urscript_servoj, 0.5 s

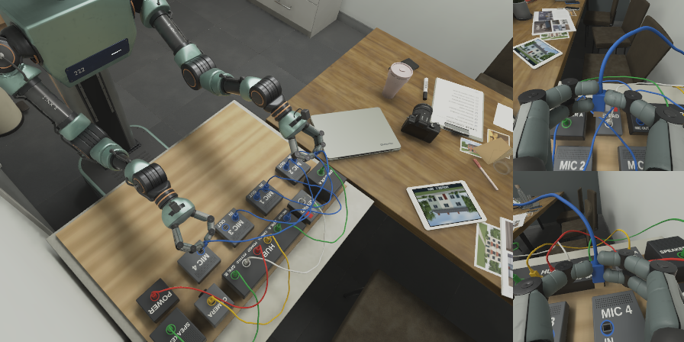R joints 35 -10 79 -19 -37 104, 805 -179 159, 97 -7 -23, -9 -99 -8, 7, tips 0 -15 130, 12 7 131, -12 12 131. L joints 59 -3 60 -4 -54 92, 865 210 237, 90 0 -43, 0 -100 0, 7, tips 0 15 129, 12 -7 130, -12 -12 130. Torso joints 556. Base. Camera 1052 -356 1006, -30 44 -84, 74 66 8
servoj([0.6058, -0.1822, 1.3801, -0.3358, -0.6522, 1.8191]) # right
rq_move(240) # right
set_thumb([0.000, -0.015, 0.130]) # right
set_index([0.012, 0.007, 0.131]) # right
set_middle([-0.012, 0.012, 0.131]) # right
servoj([1.0242, -0.0547, 1.0487, -0.0644, -0.9463, 1.6050]) # left
rq_move(240) # left
set_thumb([0.000, 0.015, 0.129]) # left
set_index([0.012, -0.007, 0.130]) # left
set_middle([-0.012, -0.012, 0.130]) # left
set_torso([0.556])
set_base([0.000, 0.000, 0.0000])

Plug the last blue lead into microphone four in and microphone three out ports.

servoj([0.4151, -0.1720, 1.2963, -0.6104, -0.2155, 2.0419]) # right
rq_move(255) # right
set_thumb([0.000, -0.005, 0.124]) # right
set_index([0.012, -0.002, 0.126]) # right
set_middle([-0.012, 0.003, 0.127]) # right
servoj([1.0243, -0.0535, 1.0465, -0.0631, -0.9439, 1.6047]) # left
rq_move(255) # left
set_thumb([0.000, 0.003, 0.122]) # left
set_index([0.012, 0.002, 0.125]) # left
set_middle([-0.012, -0.002, 0.125]) # left
set_base([0.000, 0.000, -0.0004])
